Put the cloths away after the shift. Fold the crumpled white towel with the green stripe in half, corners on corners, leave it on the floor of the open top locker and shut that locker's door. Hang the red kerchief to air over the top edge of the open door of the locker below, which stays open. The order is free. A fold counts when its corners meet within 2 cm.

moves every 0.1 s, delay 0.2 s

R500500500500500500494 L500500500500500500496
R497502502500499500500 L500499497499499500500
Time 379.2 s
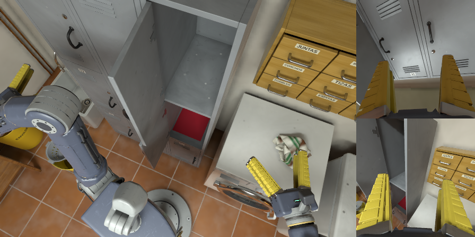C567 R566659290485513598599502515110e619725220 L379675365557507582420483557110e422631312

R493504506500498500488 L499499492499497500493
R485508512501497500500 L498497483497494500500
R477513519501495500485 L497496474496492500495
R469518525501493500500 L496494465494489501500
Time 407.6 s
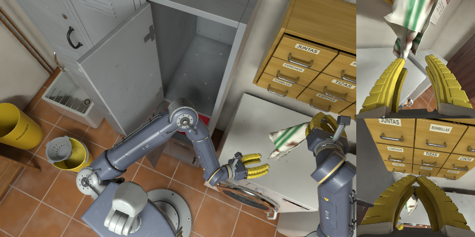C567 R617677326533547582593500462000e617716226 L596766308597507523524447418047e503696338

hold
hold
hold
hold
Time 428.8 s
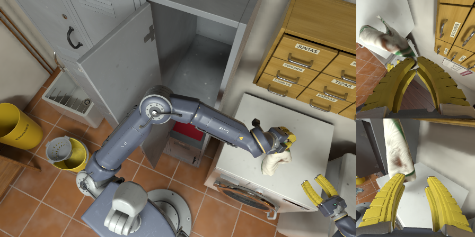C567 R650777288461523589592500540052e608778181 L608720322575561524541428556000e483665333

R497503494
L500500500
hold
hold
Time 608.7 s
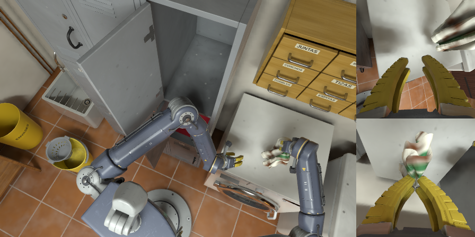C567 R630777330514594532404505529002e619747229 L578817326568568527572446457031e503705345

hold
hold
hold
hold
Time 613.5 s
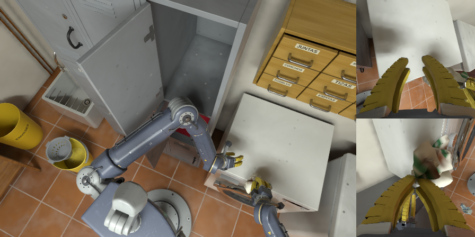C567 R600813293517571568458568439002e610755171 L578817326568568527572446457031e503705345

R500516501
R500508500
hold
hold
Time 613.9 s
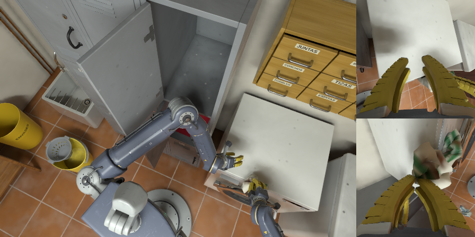C567 R600820294517571569459569440002e609759171 L578817326568568527572446457031e503705345

hold
hold
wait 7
R501500503500499499500
R503501506
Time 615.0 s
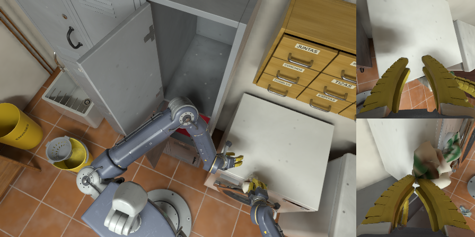C567 R600820294517571569459569440002e609759171 L578817326568568527572446457031e503705345

R505501512500500499500
R507501516500501498500
R509501520500501497500
R510502523500500497500e506508522
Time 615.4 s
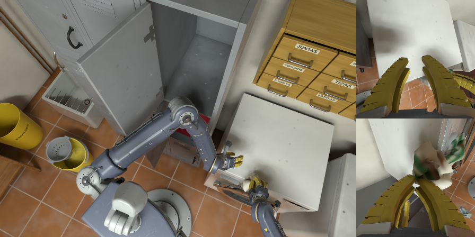C567 R602821298518570569461569439002e611761175 L578817326568569527572446457031e503705345

R511502524500500497500
R511502525500500496500
R511502524
R511502524500501497500
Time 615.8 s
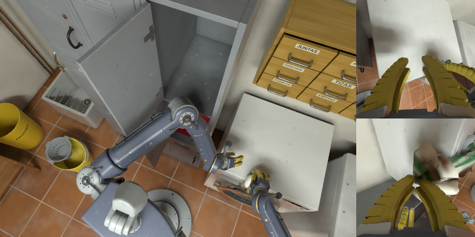C567 R607822308521570569464571439002e613765185 L578817326568569527572446457031e503705345

R510502524499501497500
R510502524499500497500
R511503524499500497500e503505524
R511504524499500497500e503504524
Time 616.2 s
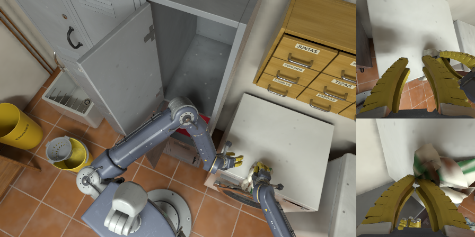C567 R611822318524570568466571439002e614769195 L578817326568569527572446457031e503705345

R510504525499500498500e502505525
R509505522499500499500e501505523
R506502514499500499500
hold
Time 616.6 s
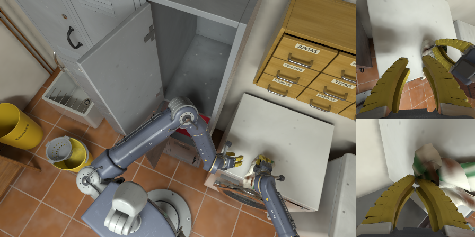C567 R616824328526570567468571437002e615771205 L578817326568569527572446457031e503705345

hold
hold
hold
hold
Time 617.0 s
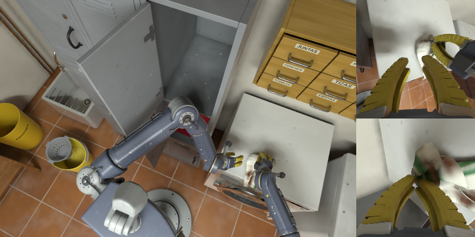C567 R616824330526570566469571437002e615771206 L578817326568569527572446457031e503705345

hold
hold
hold
hold
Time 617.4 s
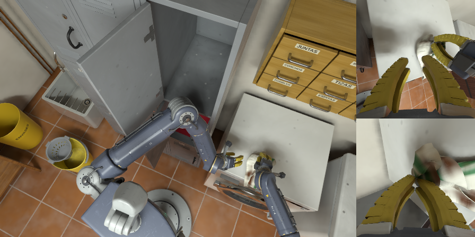C567 R616824330526570566469571437002e615771206 L578817326568569527572446457031e503705345

R500495497499500500500
R500488494497500500500
R499477490495500501500
R498468487493500502500
R498461484491500502500
R498458484489499502500e507466501
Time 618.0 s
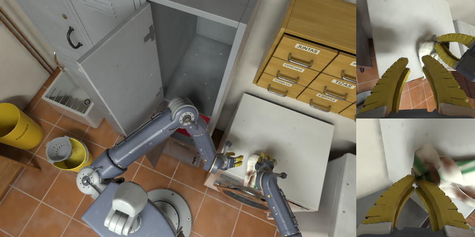C567 R616818327526573563468568434002e617765205 L578817326568569527572446457031e503705345

R499458485489499503500
R499461487490500503500
R500464489491500503500
R500467490491500503500
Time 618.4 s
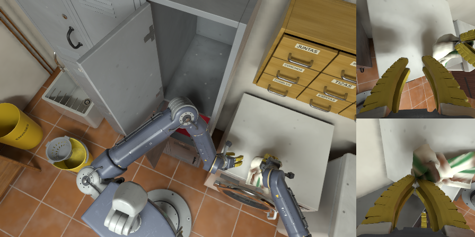C567 R615800320523582552466557425002e619753205 L578817326568569527572446457031e503705345

R500471492492500504500
R500475494494500503500
R500482496496500502500
R500489497497500501500
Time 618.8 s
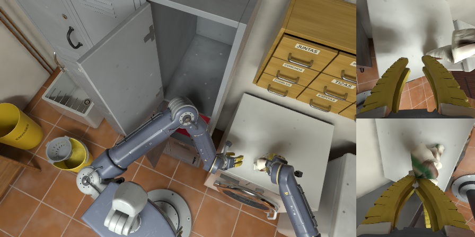C567 R615787316519589542464546419002e620745207 L578817326568569527572446457031e503705345

R500495498
hold
R500500500
hold
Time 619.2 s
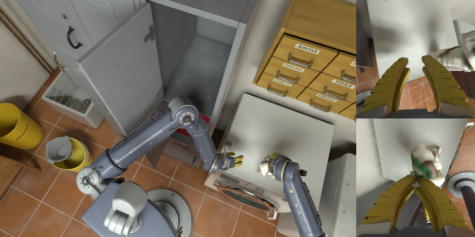C567 R615783315518590539463543417002e620743208 L578817326568568527572446457031e503705345

hold
hold
hold
hold
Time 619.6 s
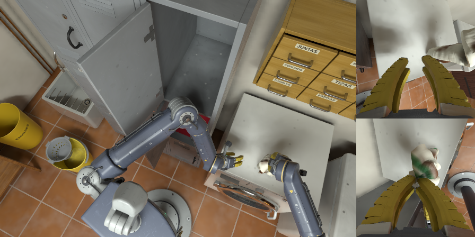C567 R615783315518590539463543418002e620743208 L578817326568568527572446457031e503705345

hold
hold
hold
hold
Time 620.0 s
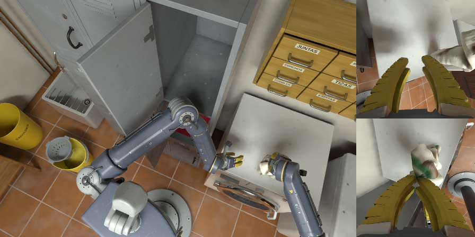C567 R615783315518590539463543418002e620743208 L578817326568568527572446457031e503705345

hold
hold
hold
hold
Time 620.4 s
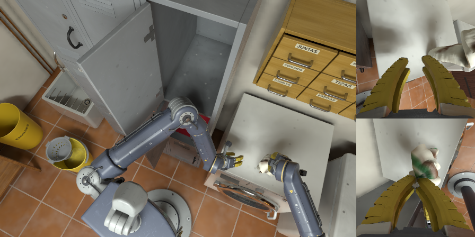C567 R615783315518590539463543418002e620743208 L578817326568569527572446457031e503705345

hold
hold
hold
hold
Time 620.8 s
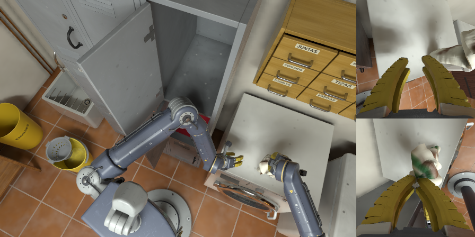C567 R615783315518590539463543418002e620743208 L578817326568568527572446457031e503705345

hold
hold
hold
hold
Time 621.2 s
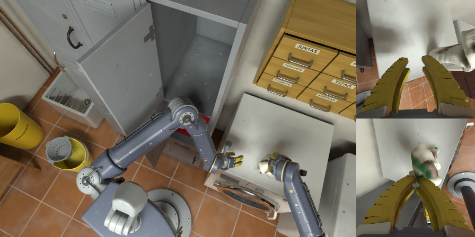C567 R615783315518590539463543418002e620743208 L578817326568569527572446457031e503705345

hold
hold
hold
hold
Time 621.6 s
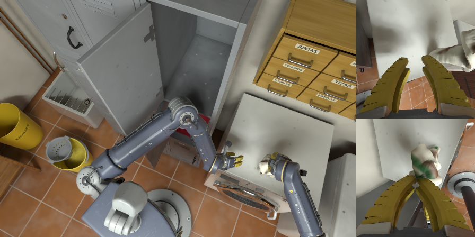C567 R615783315518590539463543418002e620743208 L578817326568569527572446457031e503705345

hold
R498497496500498499500
R494494492500495498500
R489490485501492497500 L500500500
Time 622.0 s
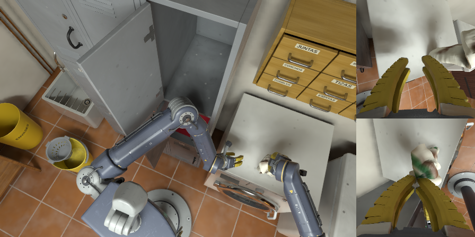C567 R615783315518590539464543417002e620742207 L578817326568569527572446457031e503705345

R485488479502489496500
R480490472504486494500
R476496468506484493500e493497456
R475505469507485494500
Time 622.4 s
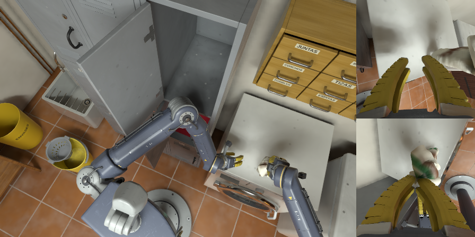C567 R610779308517588544477547415002e619741197 L578817326568568527572446457031e503706345

R476514472507486495500
R481523478506489496500
R486529484504492497500
R492535491502495499500
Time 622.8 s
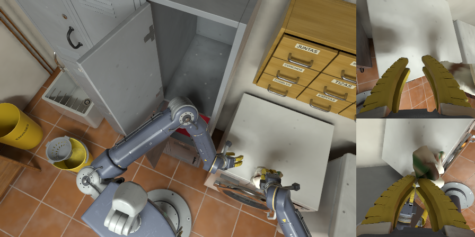C567 R600782295515582555500556417002e614743179 L578817327568568527572446457031e503706345

R497540497
R500542499
R500541500
R501538501
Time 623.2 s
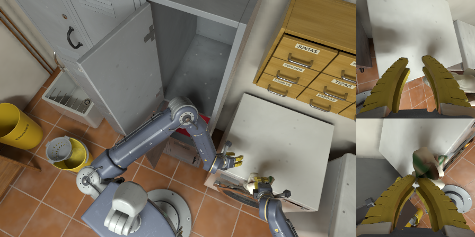C567 R597797292513580558506558419002e612748175 L578817326568568527572446457031e503706345

R501536503e501510506
R502529507
R505521511
R506514514
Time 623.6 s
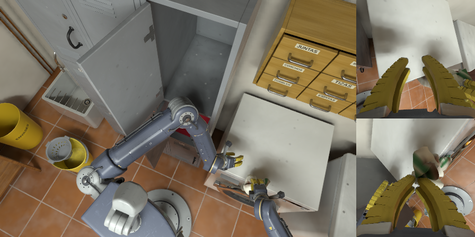C567 R597813293513580558505558419002e613752177 L578817326568568527572446457031e503705345

R508509517
R508505518
R508504519
R508504519
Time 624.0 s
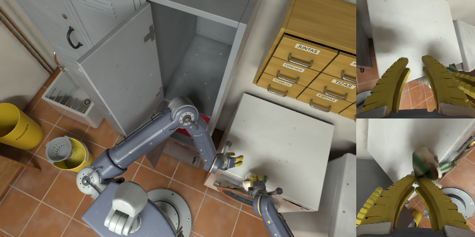C567 R600819299513580558505558419002e615756184 L578817326568568527572446457031e503705345

R508505519
R508505518
R508504518e503503516
R507504517e503502515
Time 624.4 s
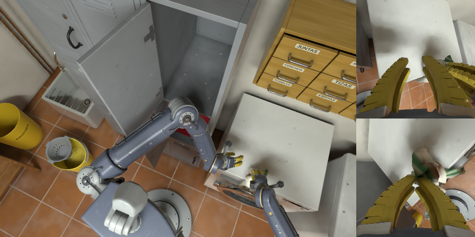C567 R603821307513580558505558419002e616758190 L578817326568569527572446457031e503705345

R506503514e502502512
R504502510e501502508
R503501506
R501501503
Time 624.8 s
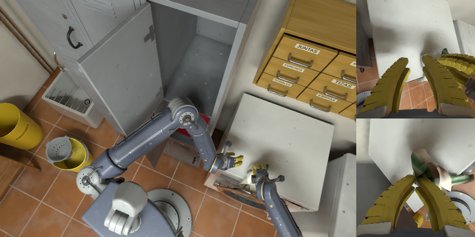C567 R606822314513580558505558419002e617760197 L578817326568569527572446457031e503705345

hold
hold
hold
hold
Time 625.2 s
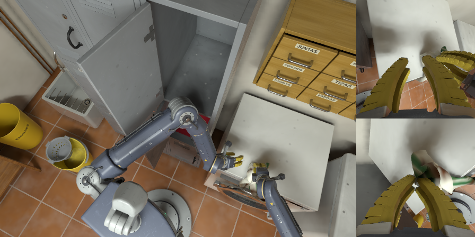C567 R607823315513580558505558419002e617760198 L578817326568569527572446457031e503705345

hold
R502500503
R503501507501501500500
R506502512501502501500
R508503515500503501500
R510503520500503501500
R510503523500503501500
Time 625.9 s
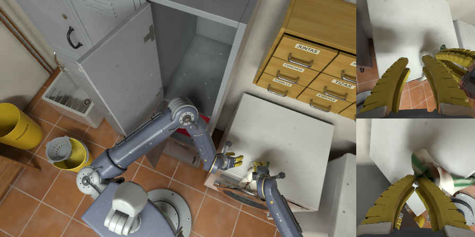C567 R609823319514580559503559419002e617762201 L578817326568569527572446457031e503705345

R511503524500503501500
R512503524500504501500e500503523
R512503524501504501500e500502523
R512504524500504501500
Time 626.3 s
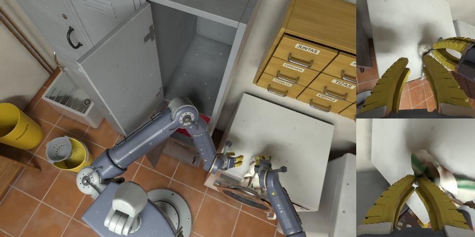C567 R613825328515580558499559419002e617764211 L578817326568569527572446457031e503705345

R512505523499504502500
R511506523499505502500
R511507523498506502500
R511509523497506503500
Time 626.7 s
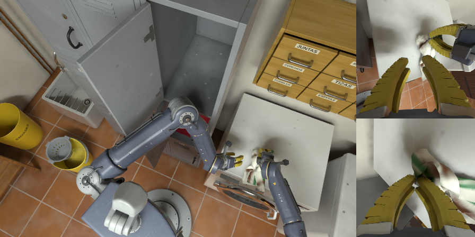C567 R619827338516581556492558419002e617765221 L578817327568569527572446457031e503705345

R511509523496507503500
R511510522496507503500
R511509522496507503500
R511509522496507503500
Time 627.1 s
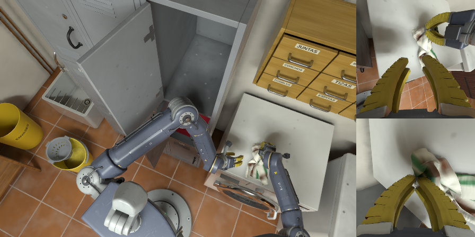C567 R623831348517584551482554418002e615768234 L578817326568569527572446457031e503705345

R511509522496507503500
R511510522496507503500e490499533
R510509520497506502500
R508507517497505502500
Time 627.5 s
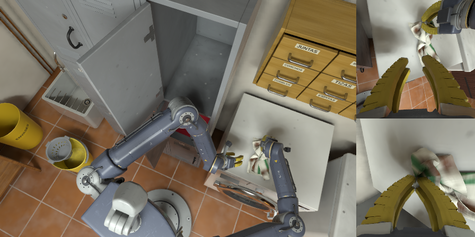C567 R628835357517588544471547417002e611768248 L578817326568569527572446457031e503705345

R506505512498504501500
R504503508499503501500
hold
hold
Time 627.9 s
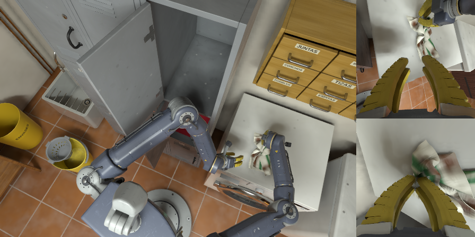C567 R631837363517590540464543417002e608768256 L578817326568569527572446457031e503705345

hold
R500500500500500500523
hold
hold
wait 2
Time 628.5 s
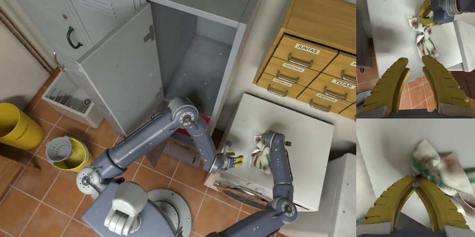C567 R632838364517590539463543418002e608769257 L578817326568569527572446457031e503705345

hold
hold
hold
R500499500500500500518
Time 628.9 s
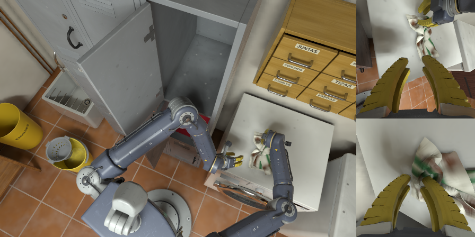C567 R632838364517590539463543418027e608769257 L578817326568569527572446457031e503706345

R500498500
R501494500
R501490500
R500489499499499499497
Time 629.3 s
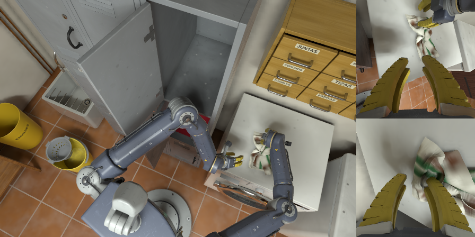C567 R632837364517590539463543418046e608768257 L578817326568569527572446457031e503705345

R498491497499497498500
R497490495500494497500
R497485492500491496496
R495480490500488494494
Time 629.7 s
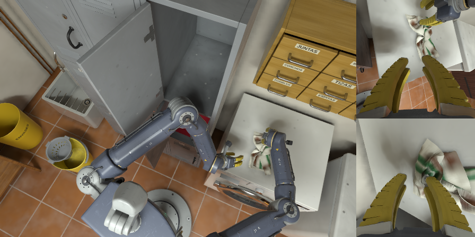C567 R631832363518590540468543416045e610765255 L578817327568568527572446457031e503705345

R494477488499485493500
R494479486499484492496
R494482486499484492500
R493489486499484491495
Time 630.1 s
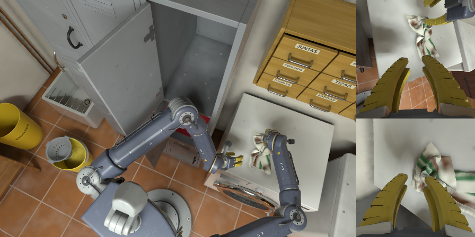C567 R629823358519588543490545411038e614759247 L578817326568568527572446457031e503706345

R492495486498483491500
R491501485498484491495
R492504485498484490500
R491505486499484490495
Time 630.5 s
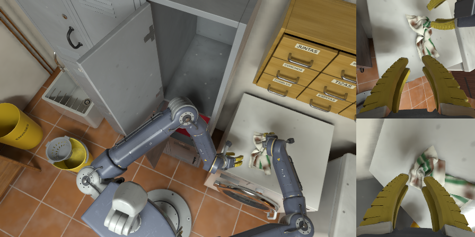C567 R626820352521587545517542411032e616756240 L578817326568568527572446457031e503706345

R492505486499485491500
R491506486498485491495
R491505486498484490500e503494486
R491505486498484490495
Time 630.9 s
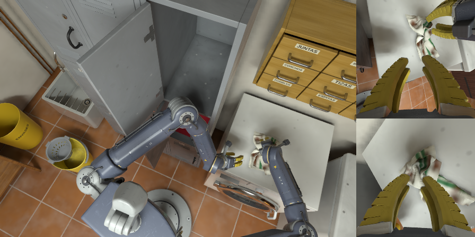C567 R622823346522585548543536417026e618756233 L578817326568568527572446457031e503706345

R492504485499485490500
R491505486499484491495
R491506486498484491500
R491505486498484490495
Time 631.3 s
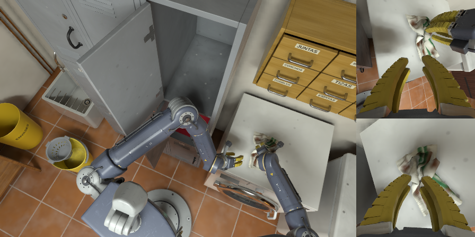C567 R618825340523582552565526429020e619754227 L578817326568568527572446457031e503706345

R491505485499485490500
R492505485499485490495
R491506486498484491500
R492505487498485491500e501495489
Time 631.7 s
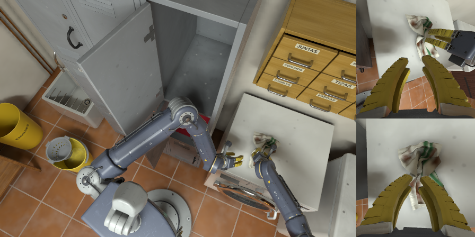C567 R614827334523580555583514446014e619754221 L578817326568568527572446457031e503706345

R493504488499487492500e501495490
R495503491499490494500
R496502494499493496500
R497501497500496497500
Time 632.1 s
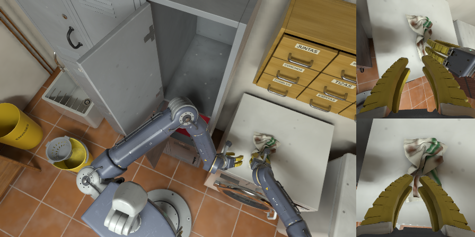C567 R611829329522579558593502462014e620752216 L578817326568568527572446457031e503706345

R499501498
hold
hold
hold
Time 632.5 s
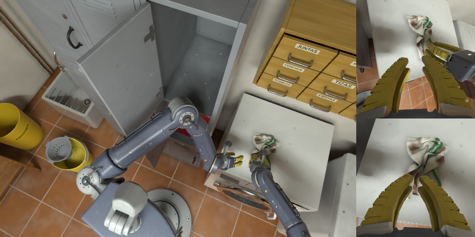C567 R611829328522578558594500466014e620753215 L578817326568568527572446457031e503705345

R500502500 L498500500499500499486
R500505501 L496501501497500498476
R499510501499500501500 L493503501495499496500
R499514501 L490503502493499495468
R499515501 L489504501493499495500
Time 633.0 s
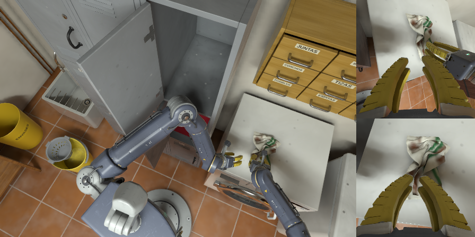C567 R610831328521579558594500466014e619754216 L577817327569568525571442459028e501708349

R499514501 L489503502493499495500
R499511501 L491503500494499496500
R500508501 L494502501496500497500e489513516
L497501500498500498500e494509510
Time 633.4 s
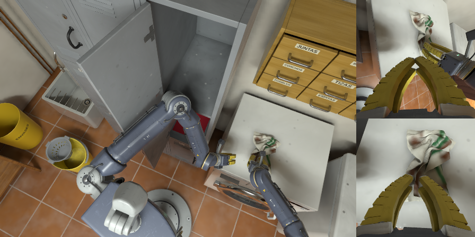C567 R610837328521579558594500466014e619757217 L573818327573565520568435466000e496713357

Le497503504
hold
hold
hold
R500501500
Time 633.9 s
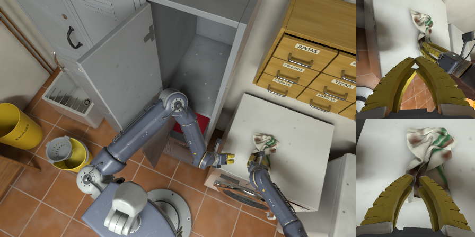C567 R610838329521579558594500466014e619758218 L571819327575564518566432468000e493716362

hold
hold
R500501501500500500510
hold
R500501501
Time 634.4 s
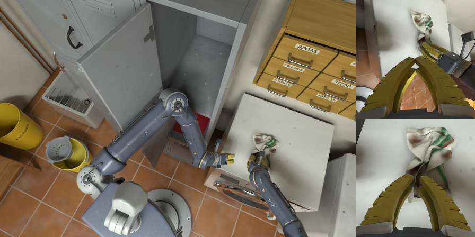C567 R610838329521579558594500466014e619758218 L571819327575564518566432468000e493716362

R500501501
R500502501
R501502501
R501501501500500500514
